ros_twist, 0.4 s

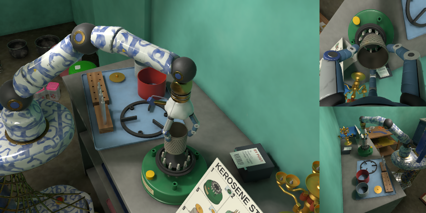R 568 -248 246, -1 0 -100, 82 57 -1, 71, tips 0 -43 147, 38 22 147, -37 22 146. Base. Camera 284 -960 1052, 22 70 -68, 96 -26 4

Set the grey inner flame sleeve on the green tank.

twist: {linear: {x: 0.004, y: -0.027, z: -0.037}, angular: {x: 0.00, y: 0.01, z: -0.06}}
gripper: {position: 0.056}
thumb: {thumb_x: 0.000, thumb_y: 0.000, thumb_z: 0.000}
index: {index_x: 0.000, index_y: 0.000, index_z: 0.000}
middle: {middle_x: 0.000, middle_y: 0.000, middle_z: 0.000}
cmd_vel: {linear: {x: 0.000, y: 0.000}, angular: {z: 0.000}}
